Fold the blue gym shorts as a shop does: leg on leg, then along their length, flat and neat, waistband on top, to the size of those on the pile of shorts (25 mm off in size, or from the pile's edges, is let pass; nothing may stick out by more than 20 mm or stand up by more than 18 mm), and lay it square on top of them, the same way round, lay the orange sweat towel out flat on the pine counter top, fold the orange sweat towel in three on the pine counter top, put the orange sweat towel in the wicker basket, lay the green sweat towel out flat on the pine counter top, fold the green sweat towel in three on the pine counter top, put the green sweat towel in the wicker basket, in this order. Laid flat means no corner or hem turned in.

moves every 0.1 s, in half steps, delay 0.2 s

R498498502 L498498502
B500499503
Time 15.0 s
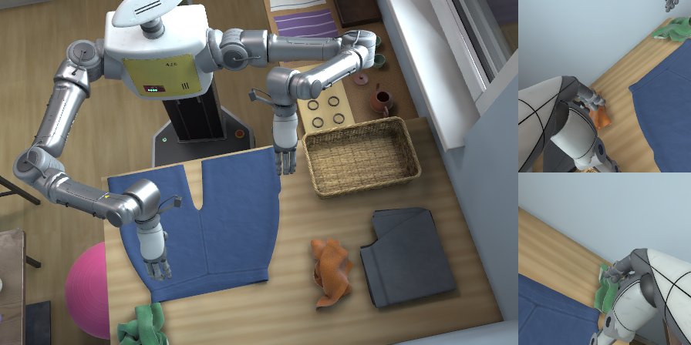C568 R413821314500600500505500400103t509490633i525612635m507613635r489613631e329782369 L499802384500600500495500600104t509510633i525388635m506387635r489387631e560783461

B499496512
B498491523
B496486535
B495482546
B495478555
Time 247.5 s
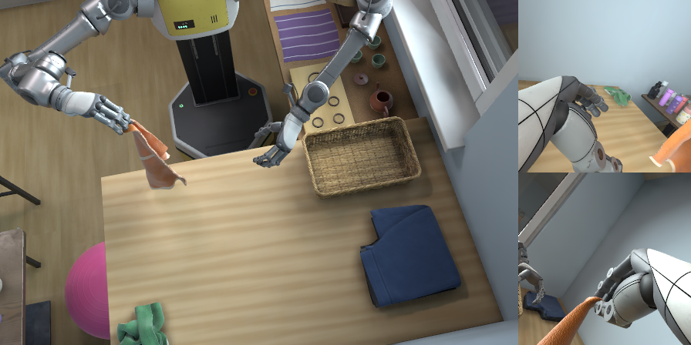C568 R398755388566571474566429474000t518545633i525562636m507560635r489556631e298791454 L482807392416554495498506600075t511494634i525404635m506403636r489403631e573764491

R533488503500478498500t501512496 L500480492503506522500
R531488504500478500500t501512495 L500482492503504522500t500499500i500501500m500501500
R531488504500478500500t501512495 L500480492503504522500
R531490504500478500500t501512495 L499480494502504520500r500501500
R529492504500480500500t501512495 L496480493502504520500
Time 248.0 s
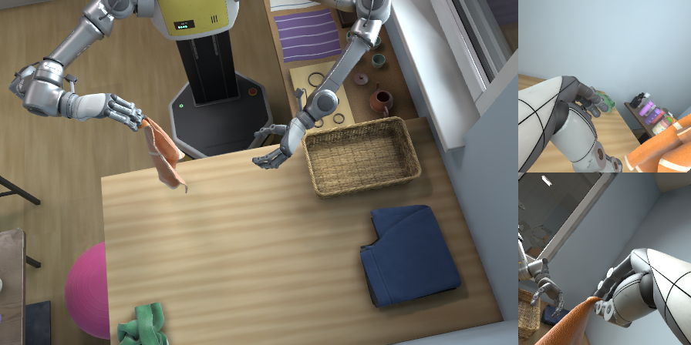C568 R406752388570570487569429487000t518545633i526562636m507560635r489556631e306792445 L482802389407537500501503600074t511494634i525404635m506404636r489403631e573769490

R527492504500480498500t501512496 L494482493502504520500e495532487
R527492504500482498500t501513496 L495482495502504520500
R525492503500482500500t501513496 L497484495502504518500t500499500i500501500m500501500r500501500
R526492505500482500500t501512495 L495484495502504518500
R524496505500484500500t501513495i498488496m499495498r500499500 L495484495501504516500
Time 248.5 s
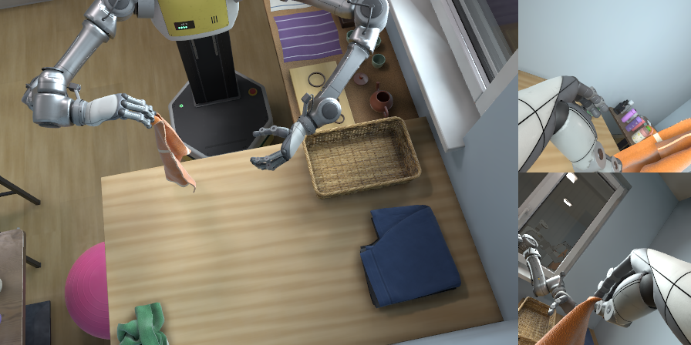C568 R414750389571570501570429501000t518546633i526562636m507560635r489556631e319792434 L481796387402519505506501600073t511494634i525405635m506405636r489404631e572776487

R521496504500486500500t501513495 L493486495501504516500
R519498504500486500500t501513495 L493486495501502514500t500499500i500501500
R519496504500486500500t501513495 L495488497503502514500
R517498505500488500500t501513495 L493488497502502512500m500501499r500501500
R513498505500490500500t501513495 L493488497502502510500
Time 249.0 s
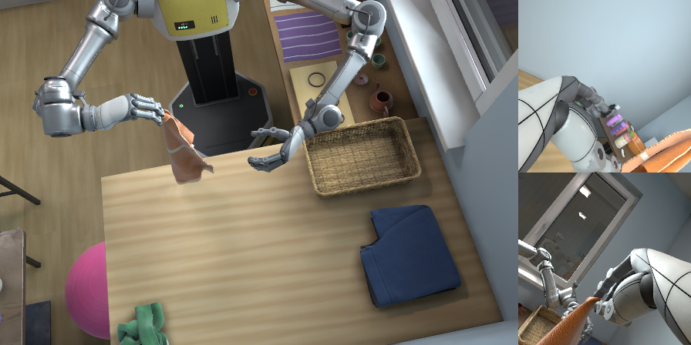C568 R420750390571570511569429511000t518545633i526562636m506560635r489555631e328792429 L480792385400505509509500600071t512493634i525406635m506405636r489405631e570780485

R507498505t501513495 Lm500501500
Rt501513495
Rt501513495
Rt501513495
Rt501513495
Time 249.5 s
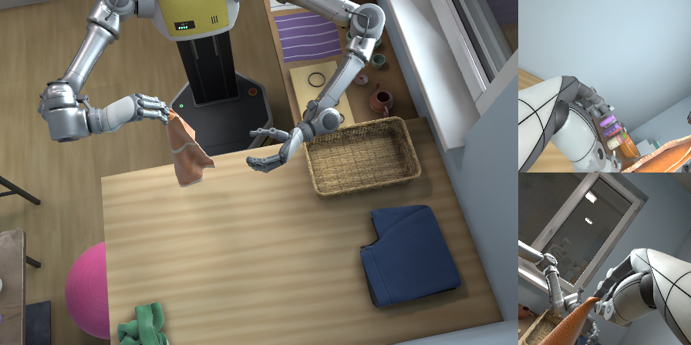C568 R422750391570570515569429514000t518545633i526562636m506559635r489555631e331791427 L479790384400500510510500600070t512492634i525406635m506406635r489406631e570782484

Rt501513495
R498498500t501513495 L496498503
R496498503t501513495
Rt501513495
R498498502t501513495
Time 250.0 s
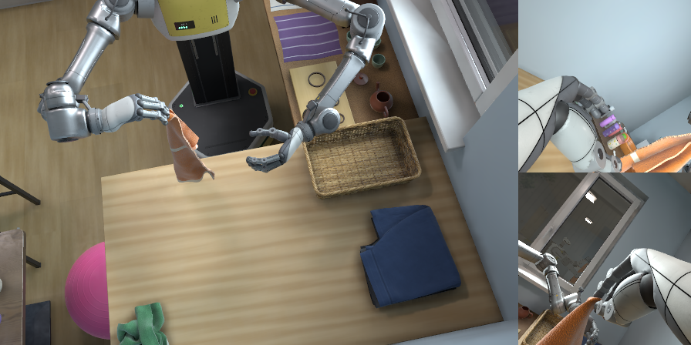C568 R422750390570570514569429514000t518545633i526562636m506559635r489555631e331791427 L479790384400500509509500600070t512492634i525406635m506407636r489406631e570782483

Rt501513495e500494500
Rt501513495
Rt501513495
Rt501513495
Rt501513495
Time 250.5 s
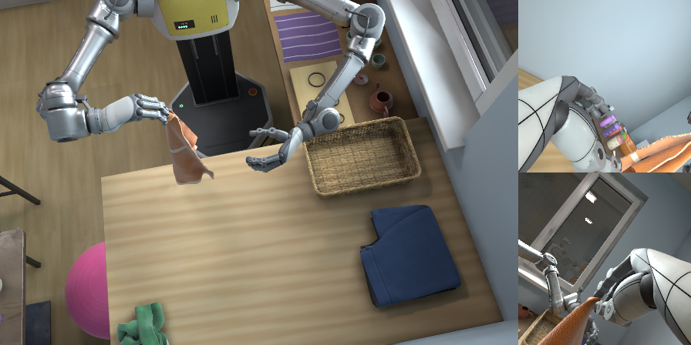C568 R422750390570570514569429514000t518545633i526562636m506559635r489555631e330791428 L479790384400500509509500600070t512492634i525406635m506407636r489406631e569781483

Rt501513495
Rt501513495
Rt501513495
Rt501513495
Rt501513495
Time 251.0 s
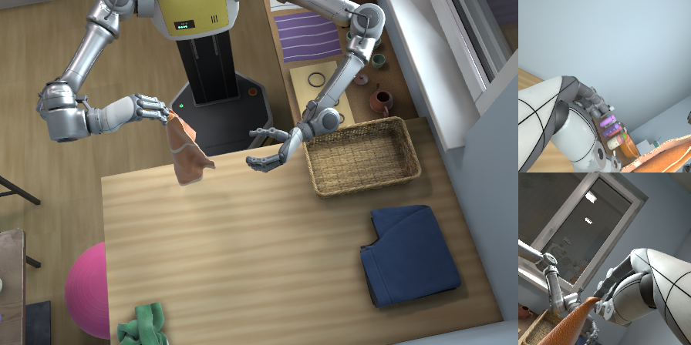C568 R422750390570570514569429514000t518545633i526562636m506559635r489555631e330791428 L479790384400500509509500600070t512492634i525406635m506407636r489406631e569781483

Rt501513495
Rt501513495
Rt501513495
Rt501513495
Rt501513495
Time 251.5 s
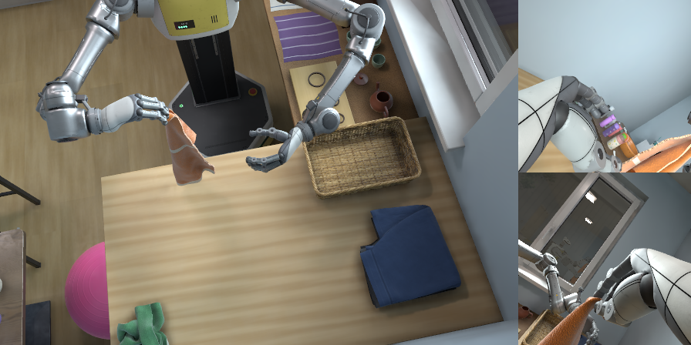C568 R422750390570570514569429514000t518545633i526562636m506559635r489555631e330791428 L479790384400500509509500600070t512492634i525406635m506407636r489406631e569781483

Rt501513495
Rt501513495
Rt501513495
Rt501513495
Rt501513495
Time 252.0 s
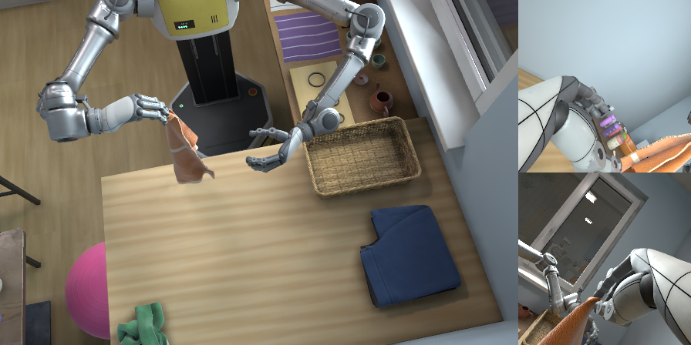C568 R422750390570570514569429514000t518545633i526562636m506559635r489555631e330791428 L479790384400500509509500600070t512492634i525406635m506407636r489406631e569781483

Rt501513495
Rt501513495
Rt501513495
Rt501513495
Rt501513495
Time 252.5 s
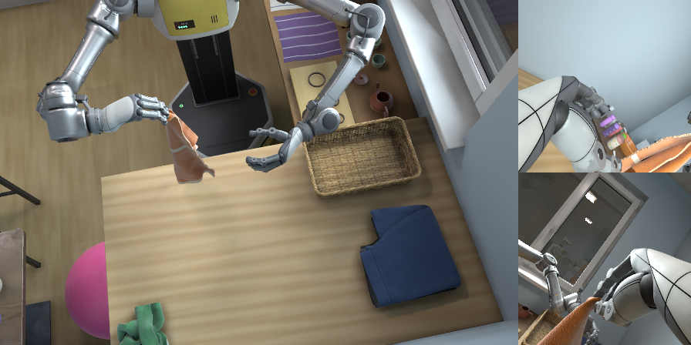C568 R422750390570570514569429514000t518545633i526562636m506559635r489555631e330791428 L479790384400500509509500600070t512492634i525406635m506407636r489406631e569781483

Rt501513495
Rt501513495
Rt501513495
Rt501513495
Rt501513495
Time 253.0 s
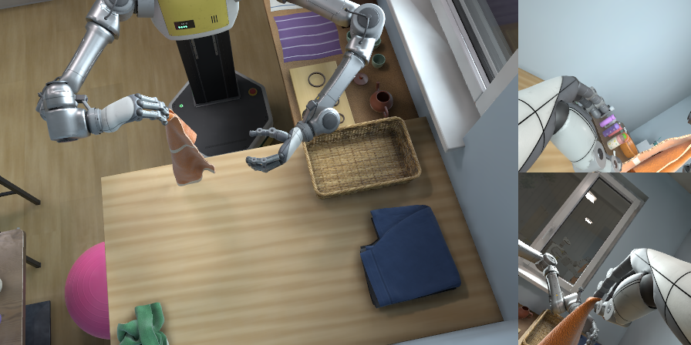C568 R422750390570570514569429514000t518545633i526562636m506559635r489555631e330791428 L479790384400500509509500600070t512492634i525406635m506407636r489406631e569781483

Rt501513495
Rt501513495
Rt501513495
Rt501513495
Rt501513495
